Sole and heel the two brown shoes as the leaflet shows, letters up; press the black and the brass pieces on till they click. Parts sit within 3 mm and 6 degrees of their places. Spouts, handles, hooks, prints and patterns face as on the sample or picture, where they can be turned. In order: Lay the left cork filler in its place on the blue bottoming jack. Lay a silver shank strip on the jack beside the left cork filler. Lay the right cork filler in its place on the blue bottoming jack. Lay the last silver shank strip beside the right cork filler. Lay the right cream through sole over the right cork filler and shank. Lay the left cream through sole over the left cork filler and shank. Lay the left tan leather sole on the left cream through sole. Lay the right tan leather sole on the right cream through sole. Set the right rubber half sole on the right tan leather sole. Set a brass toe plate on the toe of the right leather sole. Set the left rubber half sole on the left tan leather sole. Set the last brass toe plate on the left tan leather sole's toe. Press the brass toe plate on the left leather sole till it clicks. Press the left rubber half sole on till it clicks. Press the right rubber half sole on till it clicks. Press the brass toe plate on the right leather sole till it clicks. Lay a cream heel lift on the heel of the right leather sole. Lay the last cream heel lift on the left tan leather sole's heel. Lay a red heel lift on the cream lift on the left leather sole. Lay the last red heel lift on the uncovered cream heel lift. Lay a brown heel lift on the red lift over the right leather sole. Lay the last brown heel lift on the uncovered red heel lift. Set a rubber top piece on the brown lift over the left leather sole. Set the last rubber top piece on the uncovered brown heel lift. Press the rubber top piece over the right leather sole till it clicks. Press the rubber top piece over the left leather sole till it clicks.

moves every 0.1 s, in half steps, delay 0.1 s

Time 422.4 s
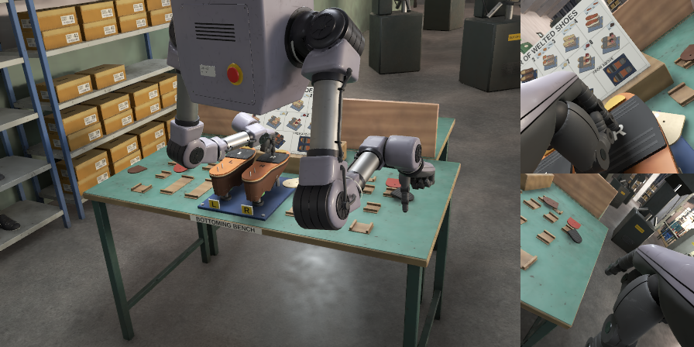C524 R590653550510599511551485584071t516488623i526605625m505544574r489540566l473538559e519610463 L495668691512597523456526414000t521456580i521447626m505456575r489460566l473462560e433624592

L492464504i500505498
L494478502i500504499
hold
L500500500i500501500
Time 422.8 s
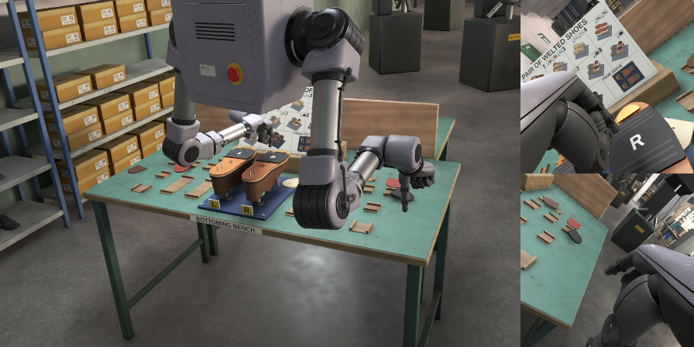C524 R590653550510599511551485585071t516488623i526605625m505544574r489540566l473538559e519610463 L494661691512597523455526414000t521456580i520452625m505456575r489460566l473462560e430623593

hold
hold
hold
L500500502
L509504512
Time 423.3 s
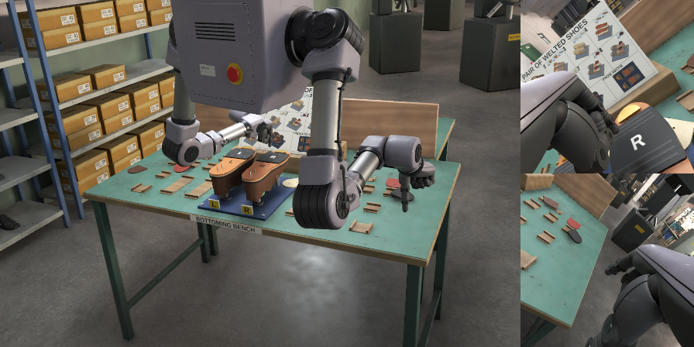C524 R590653550511599511551485585071t516488623i526605625m505544574r489540566l473538559e519610463 L494661691512597523455526414000t521456580i520453625m505456575r489460566l473462560e430623593

L519508525
L532512537
L540516546
L540516546
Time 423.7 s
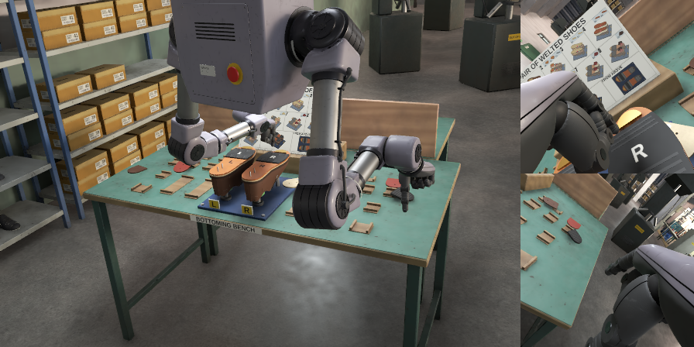C524 R590653550511599511551485585071t516488623i526605625m505544574r489540566l473538559e519610463 L498662696512597523455526414000t521456580i520453625m505456575r489460566l473462560e435624597

L534514540
L519508523
L508502508
hold
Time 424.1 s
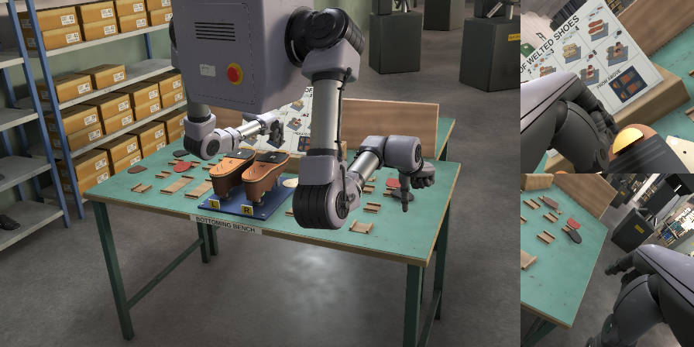C524 R590653550511599511551485584071t516488623i526605625m505544574r489540566l473538559e519610463 L505665704512597523455526414000t521456580i520453625m505456575r489460566l473462560e445624604

hold
L500512500
L498524498
L498526498
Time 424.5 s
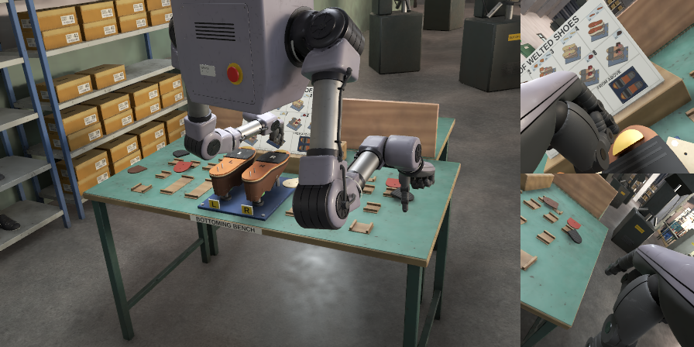C524 R590653550511599511551485584071t516488623i526605625m505544574r489540566l473538559e519610463 L505666705512597523455526414000t521456580i520453625m505456575r489460566l473462560e445624604

L500520500
L500514502
L500512500
L500512500
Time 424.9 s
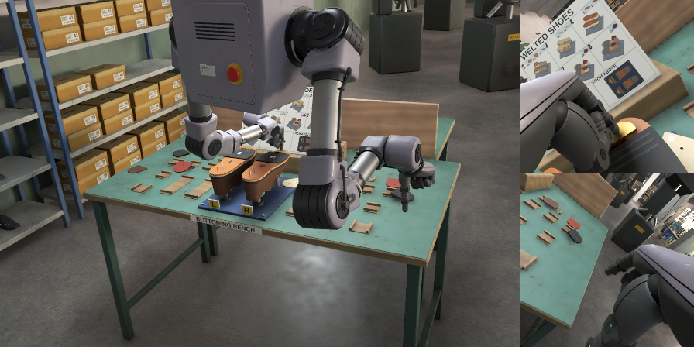C524 R590653550511599511551485585071t516488623i526605625m505544574r489540566l473538559e519610463 L505671704512597523455526414000t521456580i520453625m505456575r489460566l473462560e446624604

L500516498
L498520498
L496524496i500497501
L496528494
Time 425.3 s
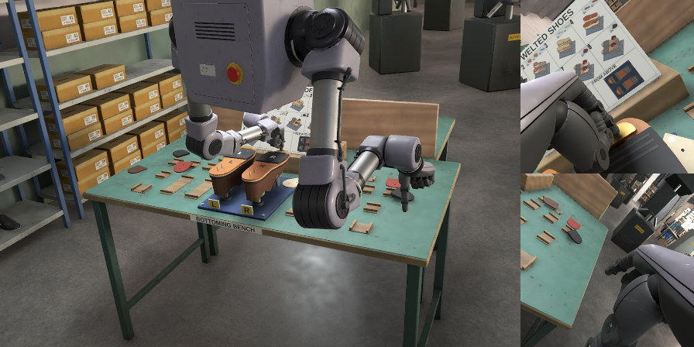C524 R590653550511599511551485585071t516488623i526605625m505544574r489540566l473538559e519610463 L505671705513596524456527415000t521456580i520456623m505456575r489460566l473462560e446624604

L494534494
L494538492i500496502
L494542492i501492503
L494548490
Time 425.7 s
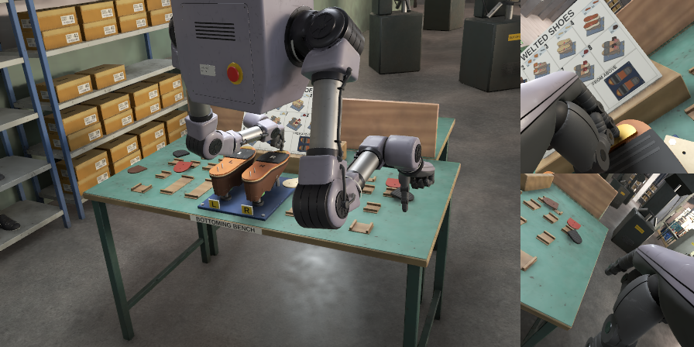C524 R590653551511599512551485584071t516488623i526605625m505544574r489540566l473538559e519610463 L506671706514596525456528415000t521457580i520459622m505456575r489460566l473462560e447624604

L493552486
L491552484
Li501488505
Li501487505
Li501486505
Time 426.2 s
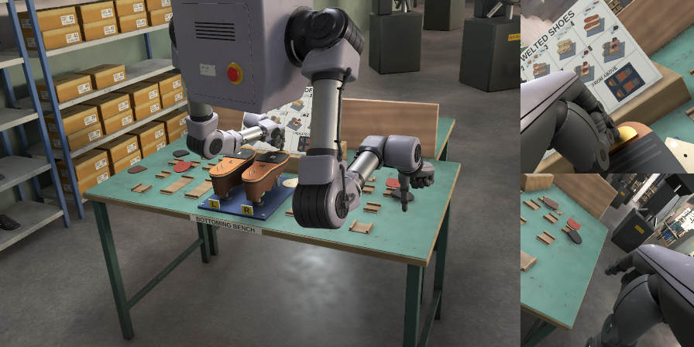C524 R590653551510599512551485584071t516488623i526605625m505544574r489540566l473538559e519610463 L506671706514596525455529415000t521457580i520461621m505456575r489460566l473462560e447624604

Li501485506
L491546486
L491534486i501484505
L491518486i502480506
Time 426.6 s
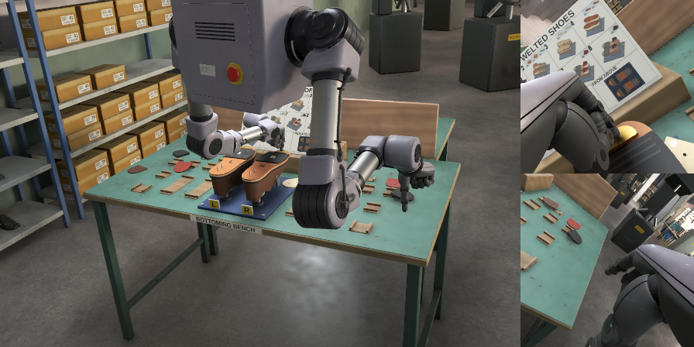C524 R590653551511599512551485584071t516488623i526605625m505544574r489540566l473538559e519610463 L506671706514596524455528415000t521456581i520459622m505456575r489460566l473462560e447624604

L490498490i502481506
L492476498
L494456506i501494502
L492454508i499509498
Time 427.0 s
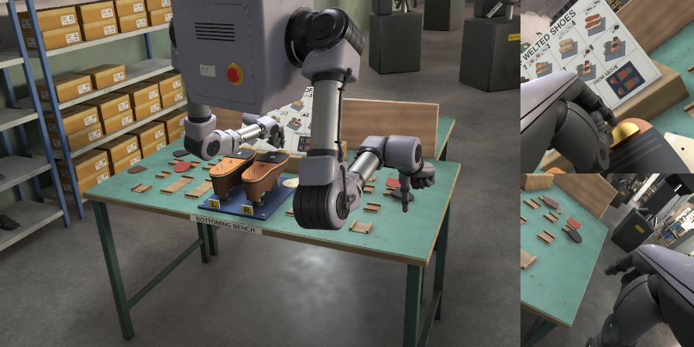C524 R590653550510599511551485584071t516488623i526605625m505544574r489540566l473538559e519610463 L504668705512597523456526414000t521456580i522439628m505456575r489460566l473462560e445624604

L492462504i499512497
L494476502i499511497
L498490502
Li500503499
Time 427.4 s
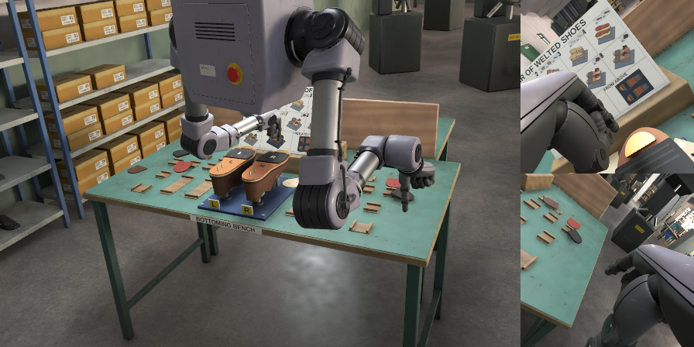C524 R590653550510599511551485585071t516488623i526605625m505544574r489540566l473538559e519610463 L503661705512597523455526414000t521456580i521451625m505456575r489460566l473462560e442623605

hold
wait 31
B500502502
B501509507
B503519515
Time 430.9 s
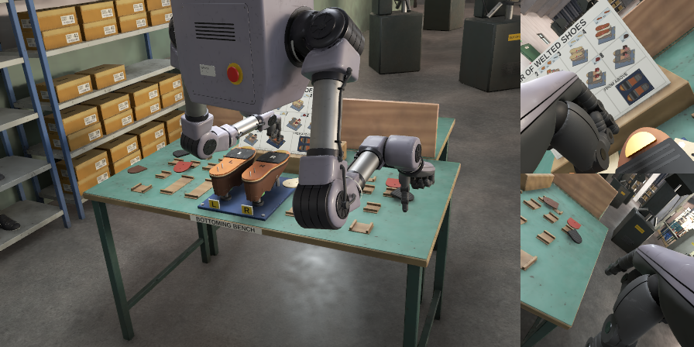C524 R589653551511599511551485585071t516488623i526605625m505544574r489540566l473538559e519610464 L502661706512597523456526414000t521456580i520453625m505456575r489460566l473462560e441623606

B505530524
B506539532
B506548539
B507554545
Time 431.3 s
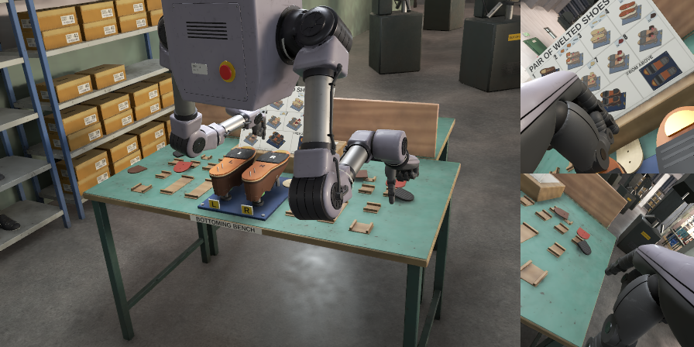C524 R581653566510599512545485588071t516488623i526605625m505544574r489540566l473538559e517610475 L484661715510597524461526411000t521456580i520453625m505456575r489460566l473462560e430623612

B507559549
B508565554
B508567555
B508567556
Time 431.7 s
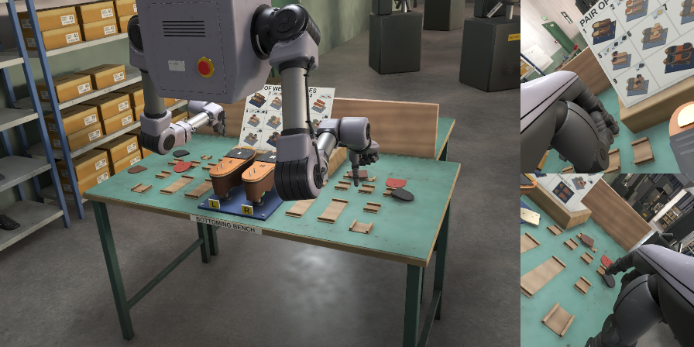C524 R559653599508599513532485594071t516488623i526605625m505544574r489540566l473538559e509610499 L441661732507597525475526407000t521456580i520453625m505456575r489460566l473462560e403623622

B507565554
B507564553
B507560550
B507553544
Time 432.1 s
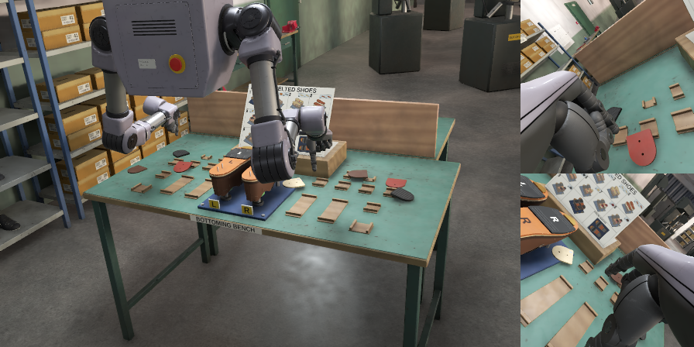C524 R524653635505599514514485598071t516488623i526605625m505544574r489540566l473538559e492610530 L384661744502597526492526404000t521456580i520453625m505456575r489460566l473462560e363623629

B506545537
B505538531
B504528523
B503518515
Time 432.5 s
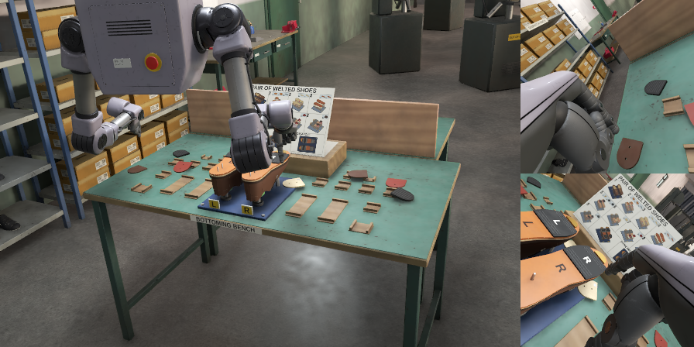C524 R503653651504599515505485599071t516488623i526605625m505544574r489540566l473538559e483610541 L353661746499597526502526403000t521456580i520453625m505456575r489460566l473462560e348623629

B501507507
hold
hold
hold
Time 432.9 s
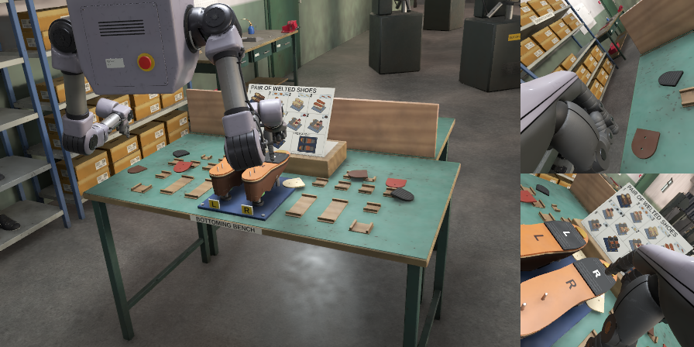C524 R498653655503599515502485599071t516488623i526605625m505544574r489540566l473538559e480610545 L344661746499597526505526403000t521456580i520453625m505456575r489460566l473462560e342623629

hold
hold
hold
R507504514498498502500t500508502i500498501 L503498482500504500500
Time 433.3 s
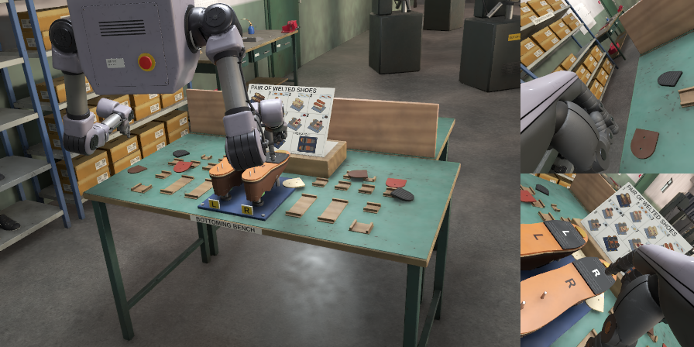C524 R498653655503599515502485599071t516488623i526605625m505544574r489540566l473538559e480610545 L344661746499597526505526403000t521456580i520453625m505456575r489460566l473462560e342623629

R517510531498498504500t499512502i499495501 L508494462498508500500
R528514547496496506500t499514502i499492501 L513494442496512500500
R535518560494494508500t500512496i499490500 L513490429496514502500
R545522576491492512500t500510492i499490499 L516488409496518502500
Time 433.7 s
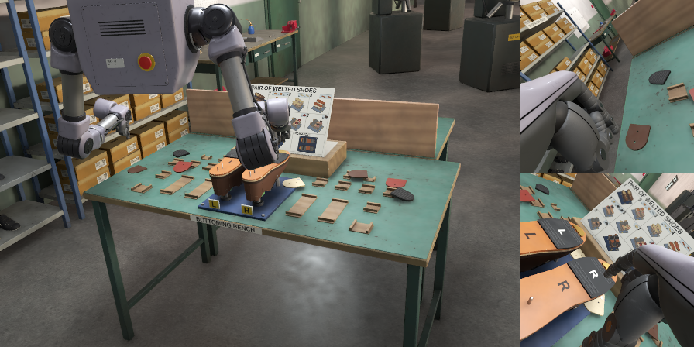C524 R502655663500599513500487599055t515500625i525597626m505544574r489540566l473538559e487612551 L346660737500597524498524403000t521456580i520453625m505456575r489460566l473462560e340623623

R550526584489492512500t500509490i499490494 L521486397494522502500
R552528590489492512500t500504494i499490490 L521486389494524502500
R550534590491492512500t500503496i500495493 L521486389494522502500
R548544582491492512500t500500499i500498497 L521488393494522500500
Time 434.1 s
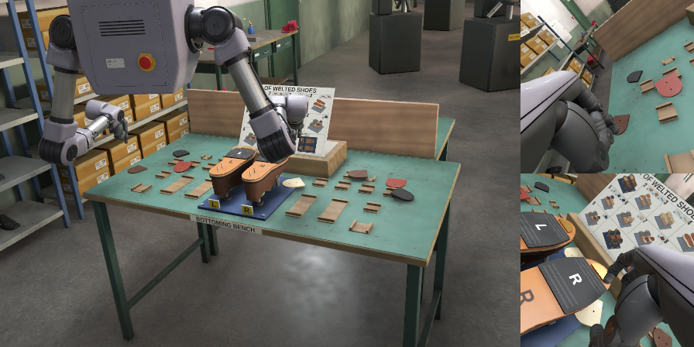C524 R512661681490599505495495600037t515511615i524583618m505544574r489540566l473538559e500617572 L350656714501598521483521404000t521456580i520453625m505456575r489460566l473462560e334621604

R545556576492494510500t500505498i500498501 L521488395494522500500
R533572564494496508500t500500499i500499498 L518486403494520502500
R524586545496496504500t500502500i500498499 L516488417496518502500
R517586527498498502500t500503500i500496499m500500498r500500498l500500499 L513492435496514500500
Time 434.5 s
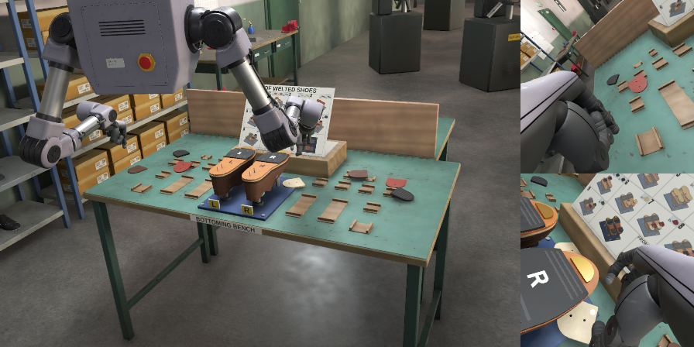C524 R521677697482598498489500599034t515513614i524581616m505544574r489540566l473538559e502618601 L355653691502599517467517407000t521456580i520453625m505456575r489460566l473462560e329613581

R509576516498500500500t500499500i500500499m500500501r500500501l500500501 L508496454496510500500
R506562510m500500501r500500501 L505498474
R504544506l500500501
R502524502500500500500
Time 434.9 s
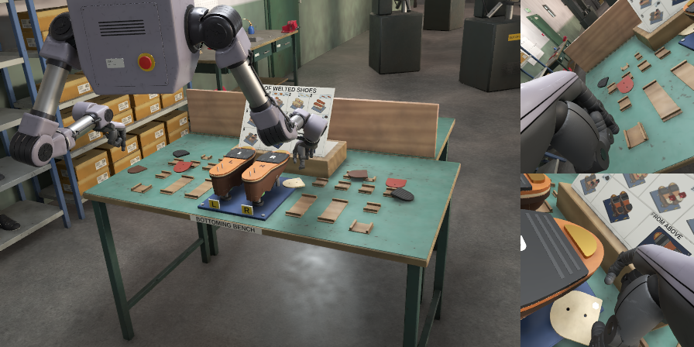C524 R522690699481598497489501599034t515513614i524580615m505544574r489540566l473538560e500618608 L356653684503599515463515408000t521456580i520453625m505456575r489460566l473462560e328610576

Rt500499500
hold
hold
hold
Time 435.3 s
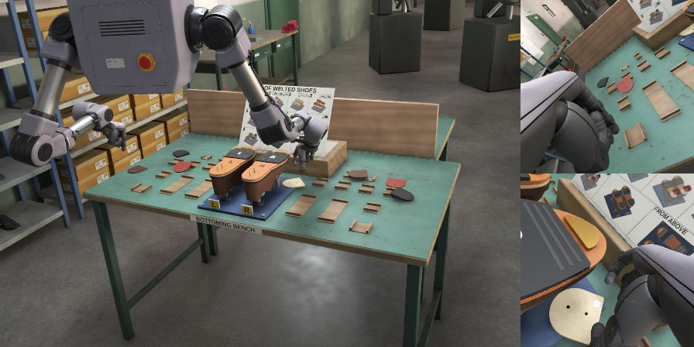C524 R523692699481598497489501599035t515512614i524581615m505544574r489540566l473538560e500618610 L356653684503599515463515408000t521456580i520453625m505456575r489460566l473462560e328610576

L500500500
L502500500
hold
hold
hold
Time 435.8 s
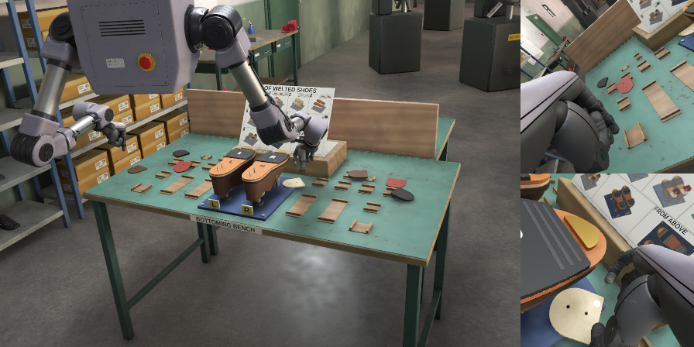C524 R523692699481598497489501599036t515511614i524581615m505544574r489540566l473538560e500618610 L357653684503599515463515408000t521456580i520453625m505456575r489460566l473462560e329610576

R496510500t500498502i500502502
R492520498t500495507i500506507
R488522497
R488520499
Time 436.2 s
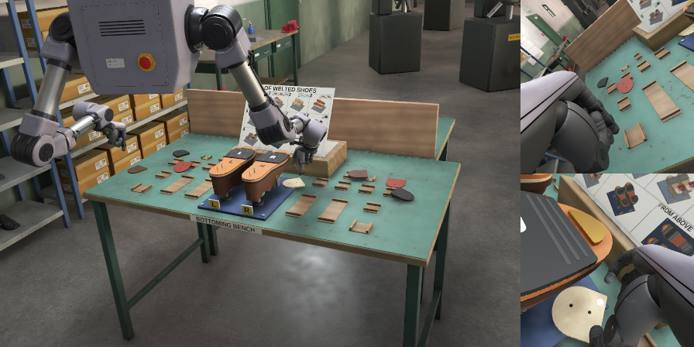C524 R521695699481598497489501599043t515507619i524587621m505544574r489540566l473538560e498618611 L356653684503599515463515408000t521456580i520453625m505456575r489460566l473462560e329610576

R492512502
R498504500t500499501
hold
hold
